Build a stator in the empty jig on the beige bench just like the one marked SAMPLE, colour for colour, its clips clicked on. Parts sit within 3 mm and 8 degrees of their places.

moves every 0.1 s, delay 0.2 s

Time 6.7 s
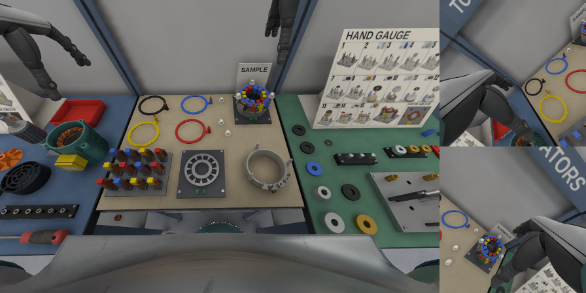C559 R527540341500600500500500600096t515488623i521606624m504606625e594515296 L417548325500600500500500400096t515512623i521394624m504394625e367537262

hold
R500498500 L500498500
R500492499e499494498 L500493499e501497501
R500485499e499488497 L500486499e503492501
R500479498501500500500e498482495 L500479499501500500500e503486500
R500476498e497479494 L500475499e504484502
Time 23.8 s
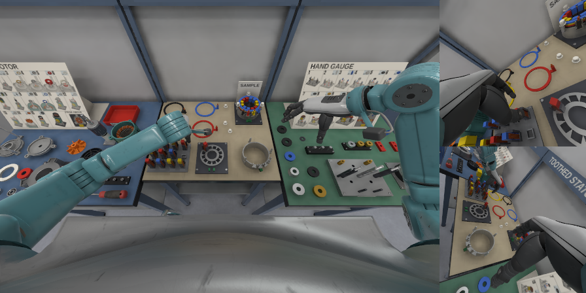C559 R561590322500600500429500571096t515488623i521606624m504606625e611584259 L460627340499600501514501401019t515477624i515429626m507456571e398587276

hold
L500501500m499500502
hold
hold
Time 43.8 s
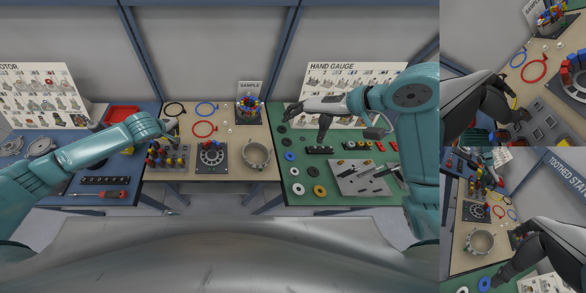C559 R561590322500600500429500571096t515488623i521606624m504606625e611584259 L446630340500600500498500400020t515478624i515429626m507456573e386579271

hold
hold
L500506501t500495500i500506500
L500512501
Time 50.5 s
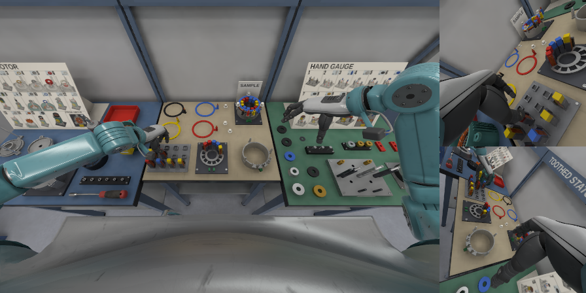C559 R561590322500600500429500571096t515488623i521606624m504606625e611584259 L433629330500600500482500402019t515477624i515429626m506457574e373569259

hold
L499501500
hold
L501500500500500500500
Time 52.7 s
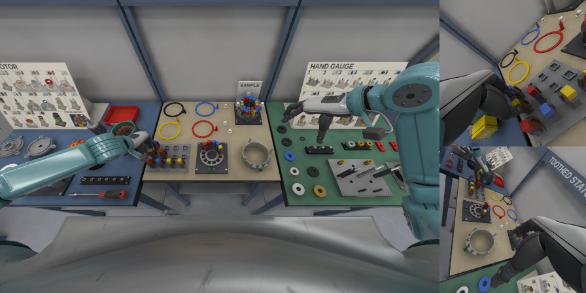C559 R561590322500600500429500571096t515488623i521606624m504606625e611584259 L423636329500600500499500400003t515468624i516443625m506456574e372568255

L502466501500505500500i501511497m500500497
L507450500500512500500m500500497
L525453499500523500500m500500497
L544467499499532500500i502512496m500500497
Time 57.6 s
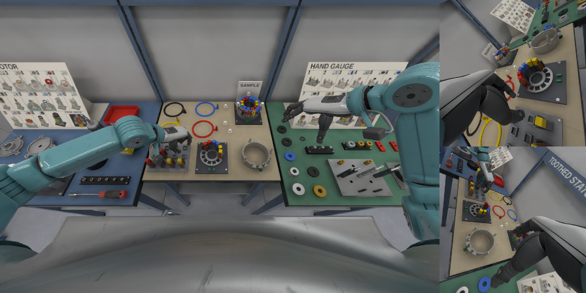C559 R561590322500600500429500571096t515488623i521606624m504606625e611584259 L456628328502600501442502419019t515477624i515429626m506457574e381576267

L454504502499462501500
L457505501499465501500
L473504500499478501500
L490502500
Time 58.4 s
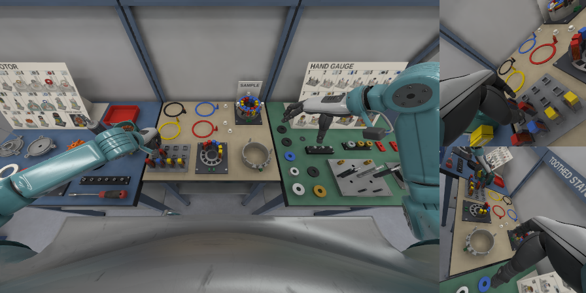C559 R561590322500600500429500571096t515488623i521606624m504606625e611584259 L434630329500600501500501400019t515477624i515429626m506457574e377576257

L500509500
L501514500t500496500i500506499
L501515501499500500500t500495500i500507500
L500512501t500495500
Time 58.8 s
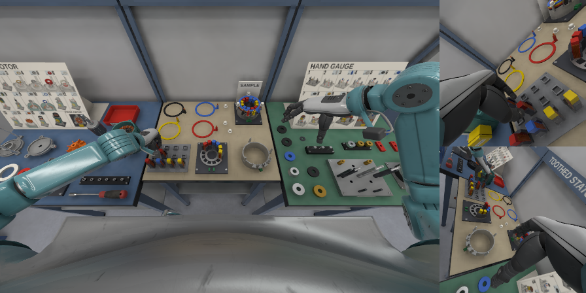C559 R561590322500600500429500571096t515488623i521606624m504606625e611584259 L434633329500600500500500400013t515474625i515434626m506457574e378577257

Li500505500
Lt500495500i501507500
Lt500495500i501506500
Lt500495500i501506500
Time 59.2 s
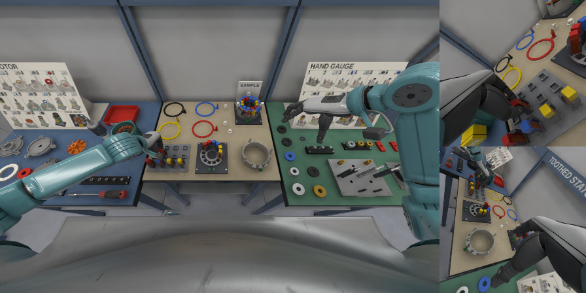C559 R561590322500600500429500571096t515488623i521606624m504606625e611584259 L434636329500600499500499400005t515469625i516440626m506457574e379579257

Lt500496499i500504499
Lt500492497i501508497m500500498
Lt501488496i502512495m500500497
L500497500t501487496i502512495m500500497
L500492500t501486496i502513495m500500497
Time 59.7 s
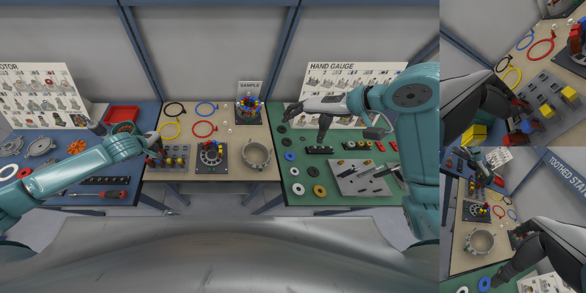C559 R561590322500600500429500571096t515488623i521606624m504606625e611584259 L434636329500600500500500400002t515468625i516443626m506457573e378579257

L502480500500506500500m500500497
L506467500500518500500m500500497
L515464498500528500500m500500497
L526472496500535500500
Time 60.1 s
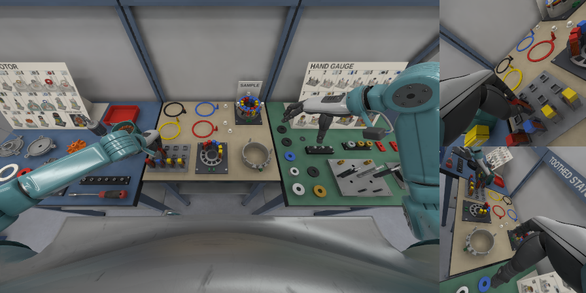C559 R561590322500600500429500571096t515488623i521606624m504606625e611584259 L434631329500600500493500400002t515467625i516443626m506457570e376574258

L535484495500538499500m500500497
L539492496500539499500
L541497495500539499500e512500525
L541499495500538500500m500500497
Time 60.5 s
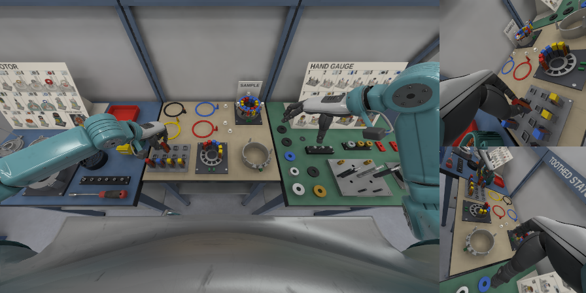C559 R561590322500600500429500571096t515488623i521606624m504606625e611584259 L446621327499600500446500416002t515467625i516443626m506456567e376570264

L540500495500538500500
L540500495500539500500
L540499495500539499500t502487496m500499499
L540499495499539499500
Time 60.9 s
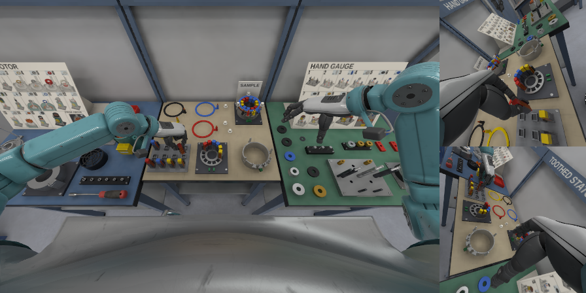C559 R561590322500600500429500571096t515488623i521606624m504606625e611584259 L463620325499600500409499458002t515467625i516443626m506456564e384572277

L540499494500539500500
L541500494500539500500
L540501495500539500500
L540503495500539500500
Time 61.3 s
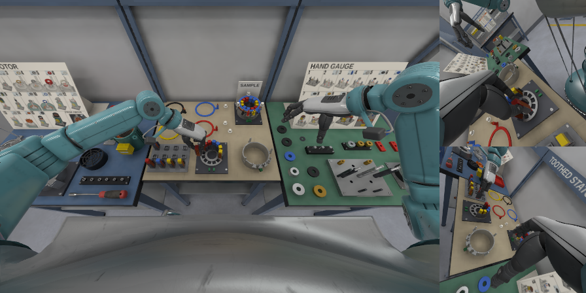C559 R561590322500600500429500571096t515488623i521606624m504606625e611584259 L480620323500600500401500515002t515467625i516443626m507455563e401574291

L534512495500534500500
L523526497500527500500
L512527498501518500500
L504514499
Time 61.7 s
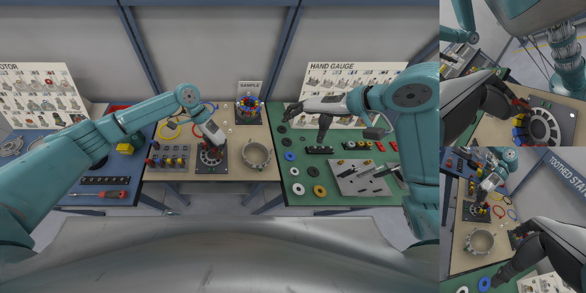C559 R561590322500600500429500571096t515488623i521606624m504606625e611584259 L495624321500600499422500562002t515467625i516443626m507455563e423574299

L501503500
L500500500500500500500
hold
hold
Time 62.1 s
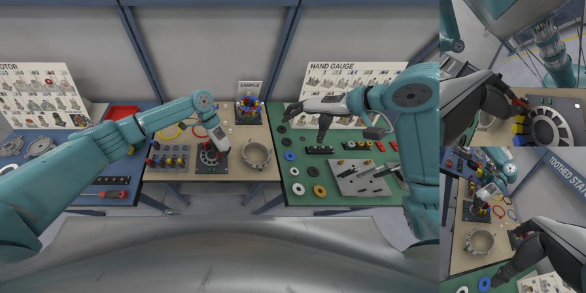C559 R561590322500600500429500571096t515488623i521606624m504606625e611584259 L498630321500600500429500571002t515467625i516443626m507455563e427575299

L496502504501498500500
L493505507
L495506506500498500500
L498505503
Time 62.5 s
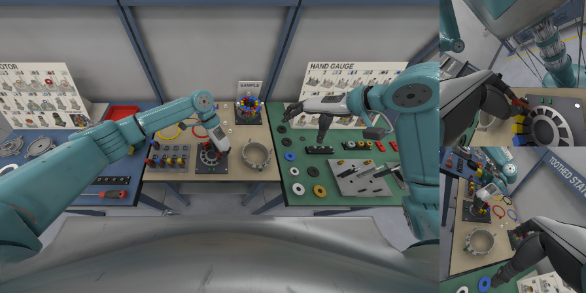C559 R561590322500600500429500571096t515488623i521606624m504606625e611584259 L497631322500600500429499570002t515467625i516443626m507455563e426576299

L500505501
L500507500
L500507499
L500507500
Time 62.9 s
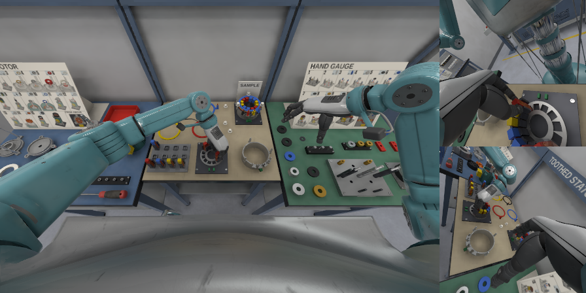C559 R561590322500600500429500571096t515488623i521606624m504606625e611584259 L496633323500600500428500569002t515467625i516443626m507455563e426576299

hold
L500501500
hold
hold
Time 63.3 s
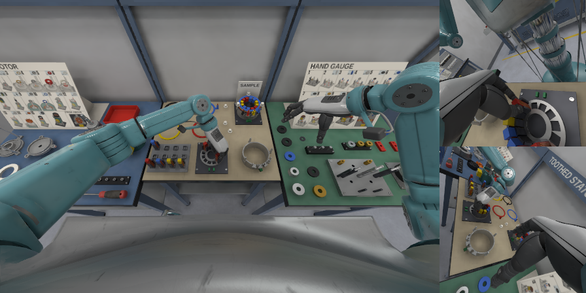C559 R561590322500600500429500571096t515488623i521606624m504606625e611584259 L496635323500600500428500569002t515467625i516443626m507455563e427577298

L500501500t501493498i501506498
Lt500501500i500501500
Li500499500
Lt500502500i500499500
L500497500t500502500i500498500
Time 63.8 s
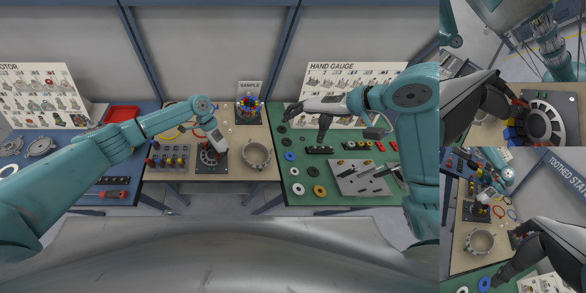C559 R561590322500600500429500571096t515488623i521606624m504606625e611584259 L496636323500600500428500569005t515468625i516442626m507455563e427577298

L498491500500499500500t500503500i499497500
L492481500500493500500t500507500i499490499m500500502
L483475499500485500500t500508500i499488500m500501507e465493496
L472482498500474499500t500506500i500491500m500500506e450496486
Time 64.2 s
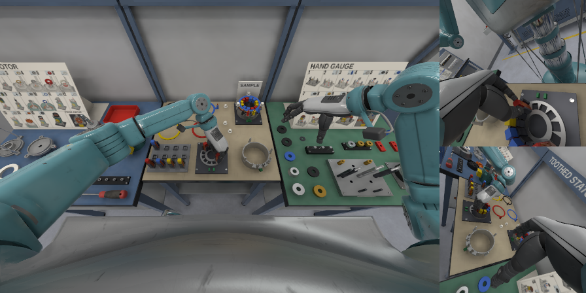C559 R561590322500600500429500571096t515488623i521606624m504606625e611584259 L494632323500600500425499566010t515472625i515438626m507455563e424576298

L463494497500467499500m500500503
L459501496499464500500m500501504
L459502496499463500500m500501504
L460502497500462500500m500501504
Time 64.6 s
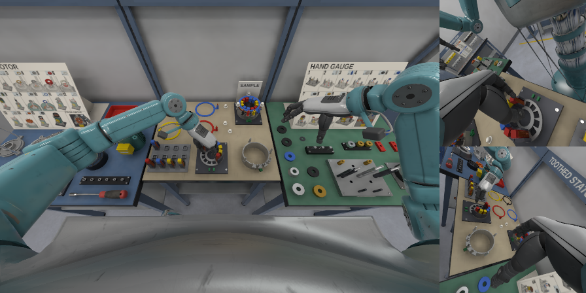C559 R561590322500600500429500571096t515488623i521606624m504606625e611584259 L480627322500600501404500528020t515477625i515429626m507456569e401576289

L460502497500463500500
L460501497500463499500m500499502
L460501497500463499500
L460502497499463500500
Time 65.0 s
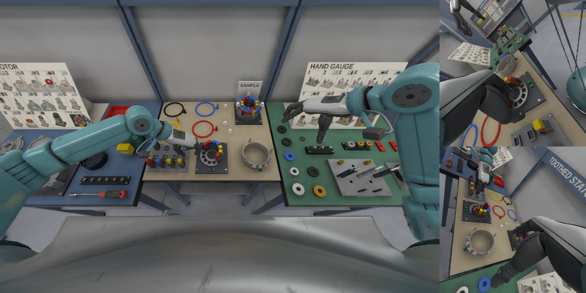C559 R561591322500600500429500571096t515488623i521606624m504606625e611584259 L463628321500600501404500473020t515478625i515429626m507457573e383573273

L459502497499463500500
L459501497500462500500
L460501497500462500500
L460502497500463500500
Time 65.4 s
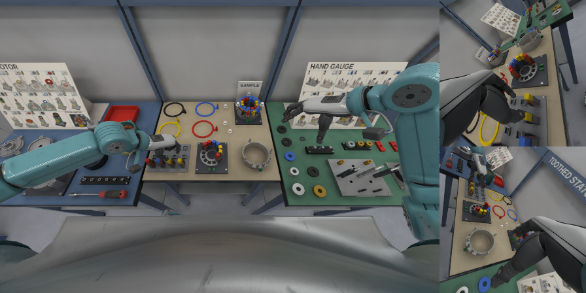C559 R561591322500600500429500571096t515488623i521606624m504606625e611584259 L446628319500600500432500427020t515478625i515429626m507456574e372568258

L460502497500463500500
L460504497500462500500
L463505497500465500500
L477504499500478501500
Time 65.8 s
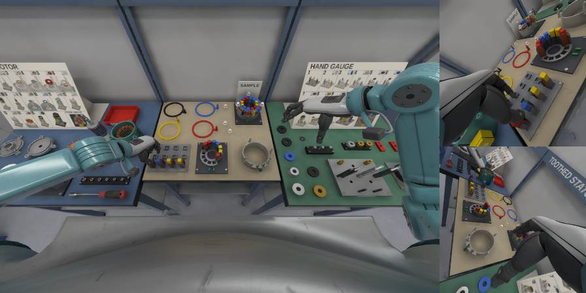C559 R561590322500600500429500571096t515488623i521606624m504606625e611584259 L429629318500600500480500402020t515478625i515429626m507456574e368564248

L492502500500491501500
hold
hold
hold
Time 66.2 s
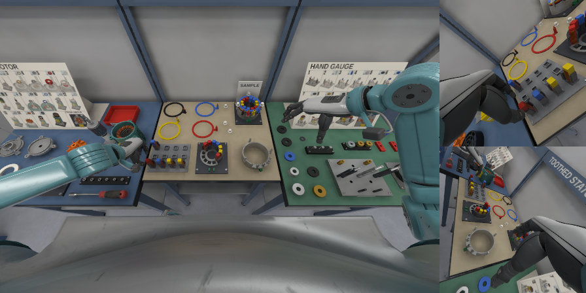C559 R561591322500600500429500571096t515488623i521606624m504606625e611584259 L423630318500600500500500400020t515478625i515429626m507456574e368565246

hold
hold
hold
L500500499
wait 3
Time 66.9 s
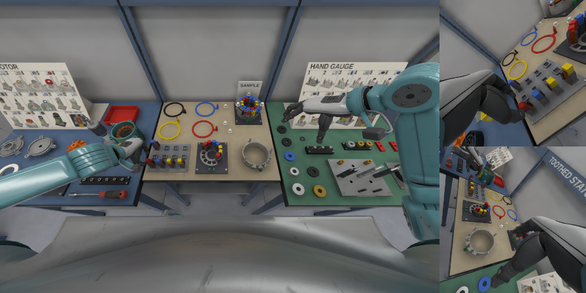C559 R561590322500600500429500571096t515488623i521606624m504606625e611584259 L423630317500600500500500400020t515478625i515429626m507456574e368565246

L500506500t500494500i500506500
L500512501e502504502
L501515501499501499500t500494500i500507500
L500513501t500495500i500507500
L500508500500500500500t500495500i500507500
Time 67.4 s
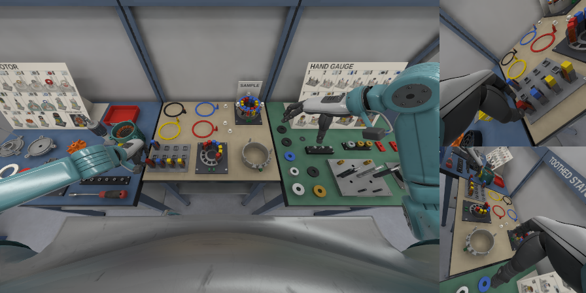C559 R561590322500600500429500571096t515488623i521606624m504606625e611584259 L423634317500600500500500400013t515473625i515434626m507456574e369566247

Lt500495500i501507500
Lt500495500i501507500
Lt500495500
Lt500496499i501506498
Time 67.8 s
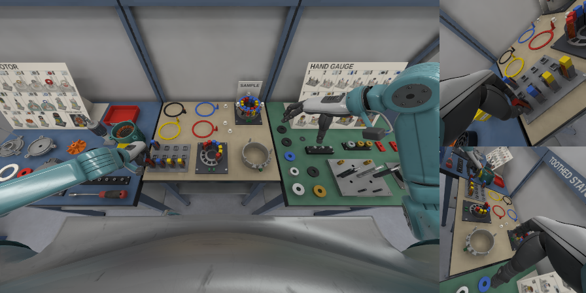C559 R561590322500600500429500571096t515488623i521606624m504606625e611584259 L423636318500600500499500400004t515468625i516441626m507456574e369567247

Lt501491497i502510496m500500497
Lt501487495i502513494
Li502512495m500500497
L500495500t501486496i502513496m500500497
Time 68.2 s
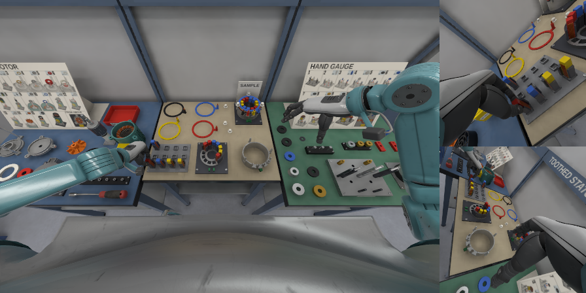C559 R561590322500600500429500571096t515488623i521606624m504606625e611584259 L423636318500600500499500400003t515467625i516443626m507456573e369567247

L500486500500501500500m500500497
L501468501500507500500m500500497
L503454501500514500500
L512458500500525500500i502514495m500500497
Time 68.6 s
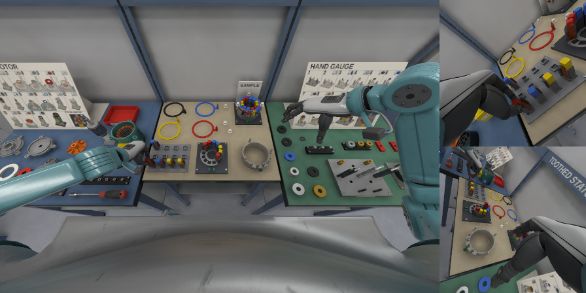C559 R561590322500600500429500571096t515488623i521606624m504606625e611584259 L423633317500600499498499400002t515466624i517443626m507456569e367563247

L523471499500534500500
L531483500500538499500
L535491501500539499500t502487496m500500497
L537497501500539500500
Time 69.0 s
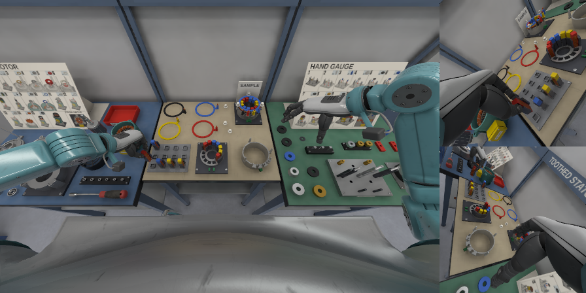C559 R561590322500600500429500571096t515488623i521606624m504606625e611584259 L430617317499600500459500409002t515466625i517443626m507456566e365555250

L538499500500540500500
L538499500500540500500
L537499500500540499500
L537500500500539499500
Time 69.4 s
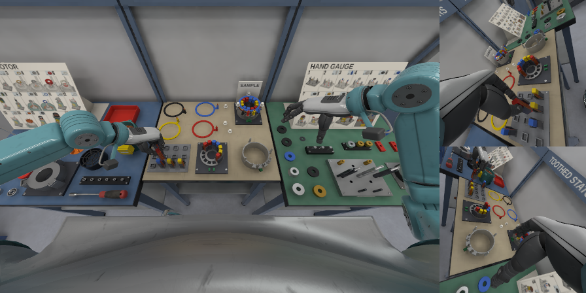C559 R561590322500600500429500571096t515488623i521606624m504606625e611584259 L445616318499600500416499446002t515466625i517443626m507456564e371564261

L538500500500539500500
L538499500500540500500t503487496m500499499
L537499499500540500500
L537500499500539500500
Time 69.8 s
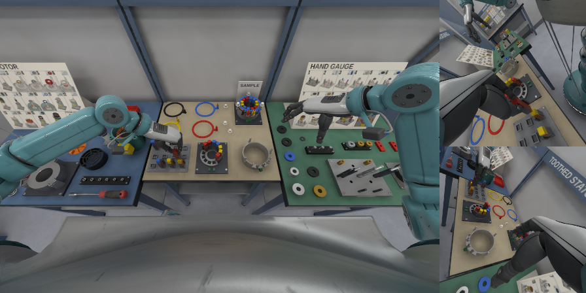C559 R561590322500600500429500571096t515488623i521606624m504606625e611584259 L461616318500600500400500501002t515466625i517443626m507456564e385572278

L537500500501539500500
L537501500501539500500
L537503500500539500500
L535510500500539500500
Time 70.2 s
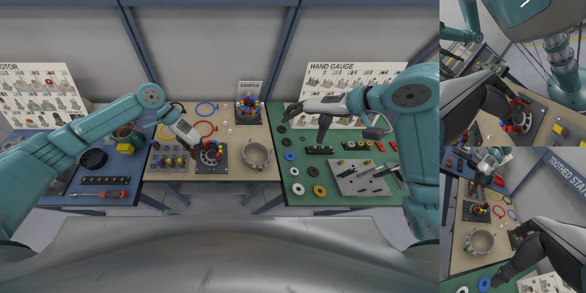C559 R561590322500600500429500571096t515488623i521606624m504606625e611584259 L477616317500600500417500556002t516466625i517443626m507455563e406574293

L530518500500537500500
L519529500501531500500
L509535500501524500500
L502524500501513500500
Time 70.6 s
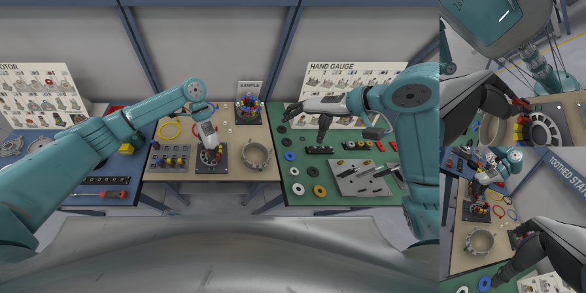C559 R561591322500600500429500571096t515488623i521606624m504606625e611584259 L491622317500600499459501591002t516466625i517443626m507455563e429573301

L500508500
hold
hold
L500502505498498499500
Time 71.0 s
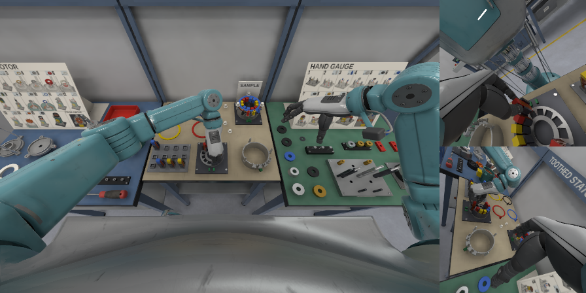C559 R561590322500600500429500571096t515488623i521606624m504606625e611584259 L492630317500600500474500597002t516466625i517443626m507455563e434574301

L499505510496497498500
L499505509497497499500
L499505504
L500506501
